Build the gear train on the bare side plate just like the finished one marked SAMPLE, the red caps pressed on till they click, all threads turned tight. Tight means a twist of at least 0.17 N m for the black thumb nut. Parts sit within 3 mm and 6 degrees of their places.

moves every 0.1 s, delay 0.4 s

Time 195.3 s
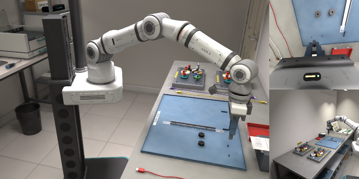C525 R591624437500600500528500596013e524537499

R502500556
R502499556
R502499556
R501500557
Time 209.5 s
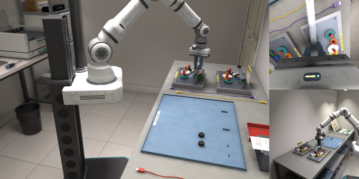C525 R600627602500600500411500546019e527518580

R501505504
hold
hold
hold
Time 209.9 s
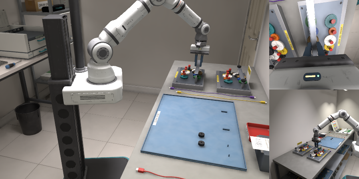C525 R604629615500600499404500529019e530523586

hold
R499501500500499500500
R499502500
R500504500
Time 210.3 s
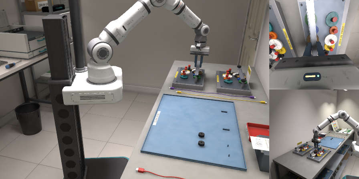C525 R604630616500600500404500528019e530523586

R500505500
R500505500
R500504500
R500504500
R500505500
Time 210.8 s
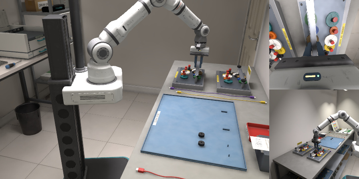C525 R604631616500600500404500527019e531524586

R499505500
R500504500
R500502500
hold
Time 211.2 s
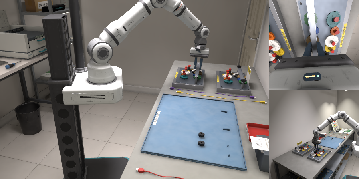C525 R604634616500600500404500528019e531525587

hold
R500500500500500500517
hold
hold
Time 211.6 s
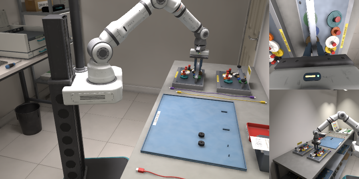C525 R604635616500600500404500528019e532525587

hold
hold
hold
hold
hold
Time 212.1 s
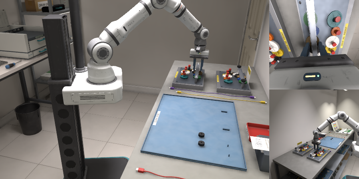C525 R604635616500600500404500528036e532525587

R499490499
R498482494
R495481479500498500500
R492487463500496500500
R491493452500496500500
R490498447500495500500
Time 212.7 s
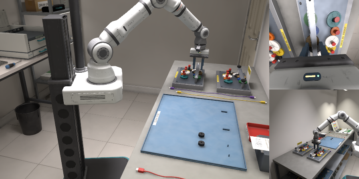C525 R604631615500600500404500528036e530523586

R488500446500494501500
R488499446500494501500
R489499446500495500500
R489500446500495500500
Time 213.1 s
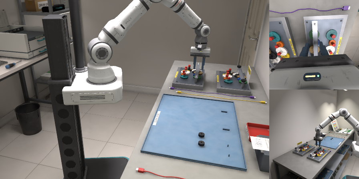C525 R600628596501600500402501521036e527515576

R489500446500494500500
R489499446499494500500
R488499446499495500500
R489500446500495500500
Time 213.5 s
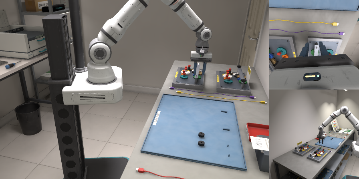C525 R595628572500600501401500513036e524510564

R489500446500494500500
R489500446499494500500
R488500446499495500500
R489500446500495500500
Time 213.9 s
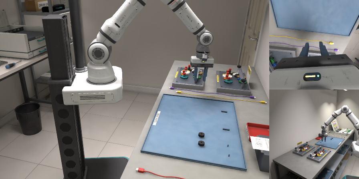C525 R590628548500600501400500504036e521508552

R490499445500494500500
R489499446499494500500
R488500446499495501500
R489501446500495501500
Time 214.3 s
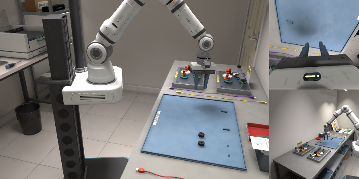C525 R586628524500600501400500496036e518507541

R490501446500494500500
R489501446499494499500
R488502447499495500500
R489505447500495500500
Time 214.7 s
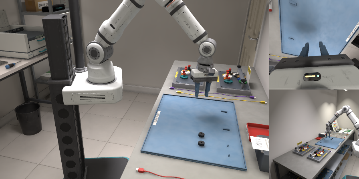C525 R581628500500600501401500487036e517509529

R491512448500494500500
R491517452499494500500
R493522465499495500500
R495524478500495500500
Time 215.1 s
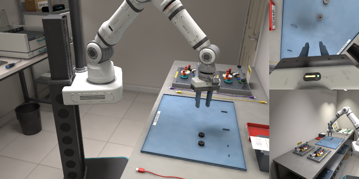C525 R576629477500600501402500479036e516513518

R498521490500494500500
R499515497499495500500
R500507500499497500500
hold
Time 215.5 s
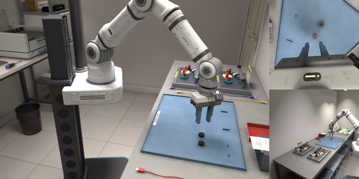C525 R573638461500600501404500470036e517522507

R500500500
hold
R500501500
R500506500
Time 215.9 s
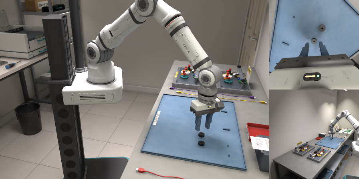C525 R573642460500600500406500466036e519524506

R500511501
R500515501
R500516500
R500512500
R500505500
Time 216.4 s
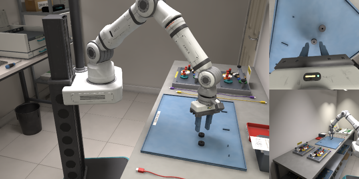C525 R573645460500600500406500466036e520525505

hold
hold
R500500500500500500464
hold
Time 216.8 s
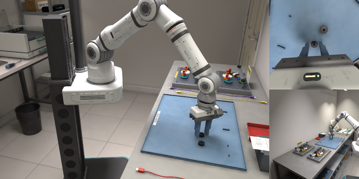C525 R573650460500600500406500466036e521528504

hold
hold
hold
hold
hold
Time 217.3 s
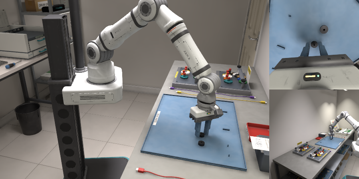C525 R573650460500600500406500466024e521528504

hold
R499489500
R500476500
R501462504
R502456511
R505460525500498500500
